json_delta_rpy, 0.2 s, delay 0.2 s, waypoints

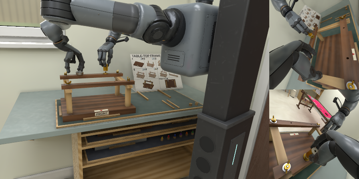R 568 136 241, -5 7 -100, -38 92 9, 16, tips 17 31 123, 25 65 124, 6 64 124, -14 43 56. L 518 343 237, -1 1 -100, -36 93 1, 58, tips 17 -10 123, 27 -84 125, 6 -84 125, -13 -40 67. Base. Camera -419 670 432, 76 -58 -29, -60 -80 4

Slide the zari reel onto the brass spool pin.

{"right": {"position": {"x": 0.0, "y": 0.3, "z": -13.3}, "grip": 0.01, "thumb": {"thumb_x": 1.5, "thumb_y": 13.0, "thumb_z": -3.5}, "index": {"index_x": -0.5, "index_y": -6.8, "index_z": -1.8}, "middle": {"middle_x": 0.0, "middle_y": -6.0, "middle_z": -2.0}, "ring": {"ring_x": 0.1, "ring_y": -0.3, "ring_z": 0.2}}, "left": {"position": {"x": -0.2, "y": -0.2, "z": 0.2}, "thumb": {"thumb_x": -0.8, "thumb_y": -0.4, "thumb_z": 0.0}, "index": {"index_x": 0.2, "index_y": -0.4, "index_z": 0.0}, "middle": {"middle_x": 0.0, "middle_y": -0.4, "middle_z": 0.0}, "ring": {"ring_x": -0.3, "ring_y": -0.6, "ring_z": -0.7}}, "base": {"forward": 0.0, "left": 0.0, "turn_left": -0.1}}
